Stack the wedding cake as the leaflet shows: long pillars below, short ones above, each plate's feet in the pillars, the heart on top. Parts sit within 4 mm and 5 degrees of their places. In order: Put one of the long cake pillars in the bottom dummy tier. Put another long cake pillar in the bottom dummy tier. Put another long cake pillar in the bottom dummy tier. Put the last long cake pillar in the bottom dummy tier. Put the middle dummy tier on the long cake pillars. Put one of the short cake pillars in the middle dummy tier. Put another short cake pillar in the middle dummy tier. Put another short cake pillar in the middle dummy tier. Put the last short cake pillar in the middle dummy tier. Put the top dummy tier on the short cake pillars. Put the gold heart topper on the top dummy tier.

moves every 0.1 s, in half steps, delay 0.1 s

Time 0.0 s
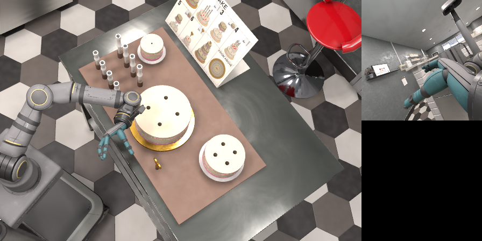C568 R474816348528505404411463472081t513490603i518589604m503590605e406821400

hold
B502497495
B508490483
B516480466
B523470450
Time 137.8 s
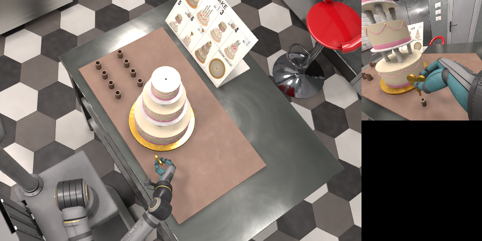C568 R510860356453556568582500557001t513531604i517545605m503546605e455860258

R501394513e533438506
R503392519
R502392525
R503388532
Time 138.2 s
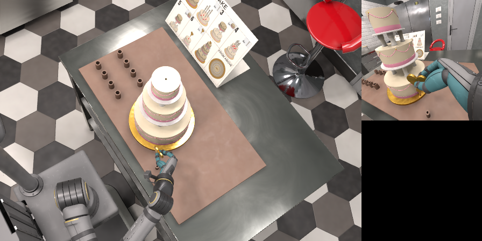C568 R510841358453556568582500557001t513531604i517545605m503545605e461849259

R505384539
R504382545e541416536
R503384552t501512496
R503386554
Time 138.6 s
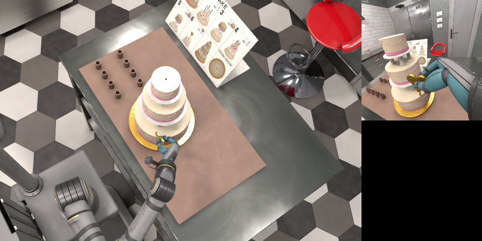C568 R510820364453556568582500557001t513531604i517545605m503545605e469836264

R504386554
R504386554
R504386554e522420569
R504386556
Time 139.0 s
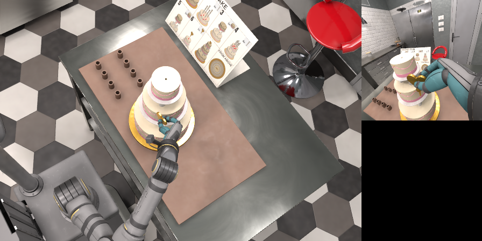C568 R511799374453556568582501557001t513531604i517545605m503545605e476821274

R505390559
R506406575500504500500
R510428592499508502500
R511460608498510505500
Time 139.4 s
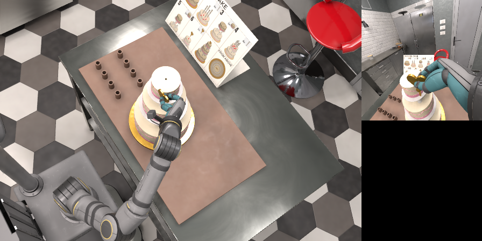C568 R512779385453556568583501556001t513531604i517545605m503546605e479807290

R512490610498510505500
R512520593498510505500
R510536566e502494525
R507538534
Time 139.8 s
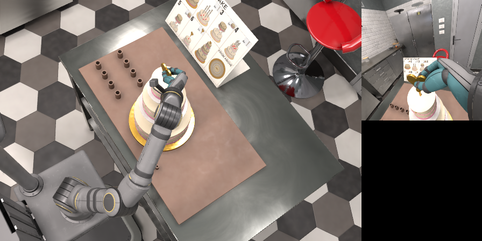C568 R513774404455556569585505552001t513531604i517545605m503546605e480800307

R505528513
R503518503500502500500
R502510501
hold
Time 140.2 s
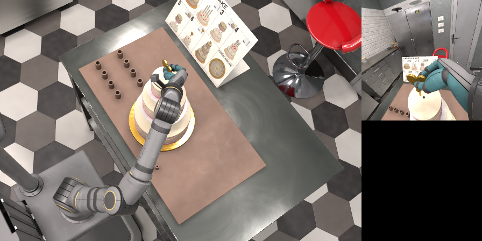C568 R514780409456556570586505550001t513531604i517545605m503546605e480800306

hold
R503500499t500511496
hold
hold
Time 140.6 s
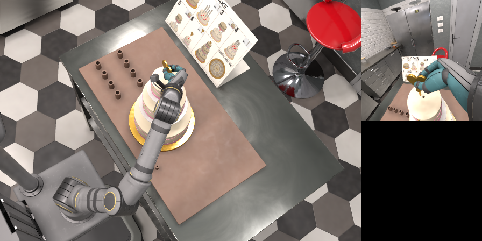C568 R514781409456556570586505550001t512531604i517545605m503546605e480800306

R501500498501500498500
R501500498500498496500
R502502496501496492500
R502502496501496492500
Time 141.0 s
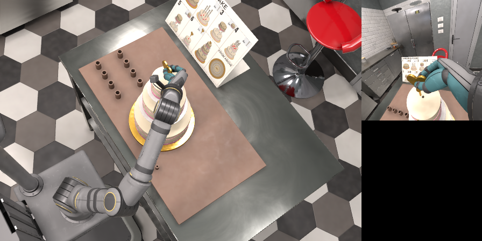C568 R514781408457557570586504550001t512531604i517545605m503546605e480800306

R502502496501496492500
R502504496501496492500
R501510498
R501516498501498494500
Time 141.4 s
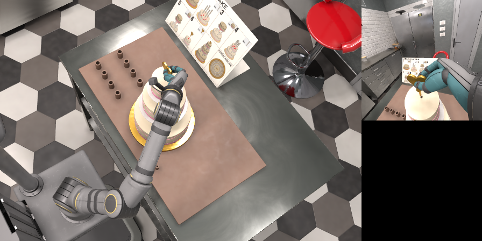C568 R514782408458558569585498553001t512531604i517545605m503546605e481801304

R501524498
R503532499
R503536499
R500534500
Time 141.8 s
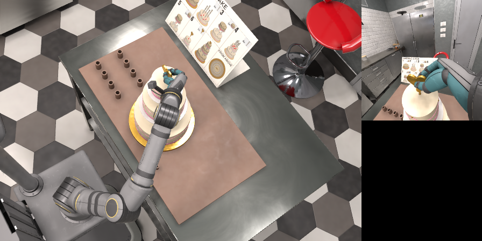C568 R514786408459559569585497553001t512531604i517545605m503546605e482803301

R500522500
hold
hold
hold
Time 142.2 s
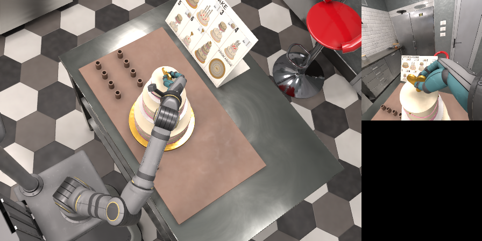C568 R514790408459559569585497553001t512531604i517545605m503546605e482805299

Rt500509497i500493497
Rt500503499i500498499m500499499
Rt500499500i500501500m500501500
Rt500499500i500501500m500502500
Rt500498500i500502500m500502500
Rt500498500i500502500m500503500
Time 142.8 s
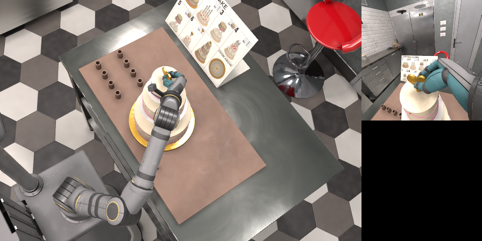C568 R514790408459559569585497553004t512530604i517546605m503547605e482805299

Rt500494500i500507500m500507500
Rt501493500i500509500m500508500
Rt501495500
Ri501504500
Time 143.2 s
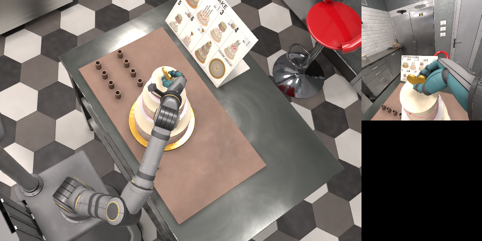C568 R514790408459559569585497553015t512525604i517552605m503553605e482805299

R501498498
R507490490
R515480476m500501500
R526464457
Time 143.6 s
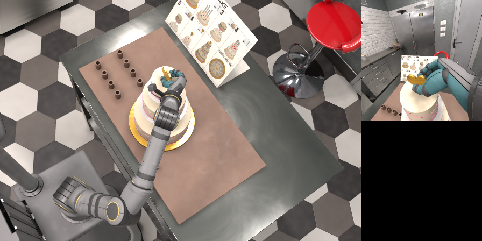C568 R515790407459559569585497553021t513523604i518556605m503556605e482805299

R533450440
R529442425e493494497
R523442418e488490493
R511450426
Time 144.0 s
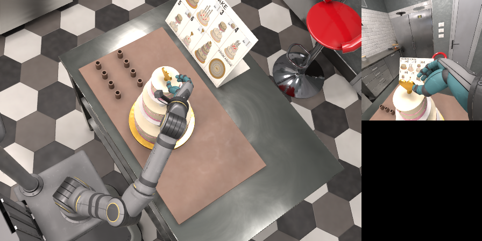C568 R520780395459559569585497553021t513522604i518556605m503557605e481804298

R507460440
R502474461
R502484477
R501492487
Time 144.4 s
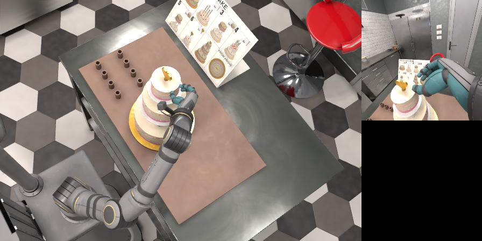C568 R521774386459559569585497553021t513522604i518556605m503557605e480803297

hold
R502498496
hold
hold
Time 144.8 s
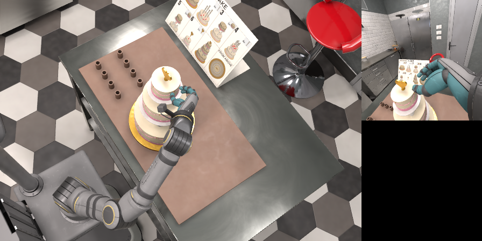C568 R521773384459559569585497553021t513522604i518556605m503557605e480803297

hold
hold
hold
hold
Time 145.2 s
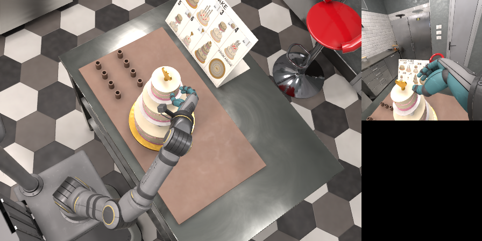C568 R521773384459559569585497553021t513522604i518556605m503557605e480803297

hold
hold
hold
hold
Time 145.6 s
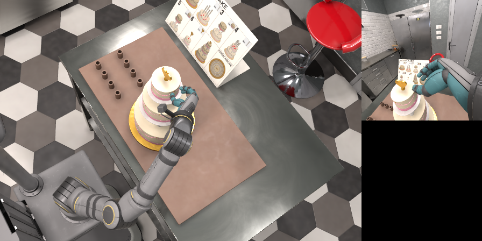C568 R521773384459559569585497553021t513522604i518556605m503557605e480803297

done
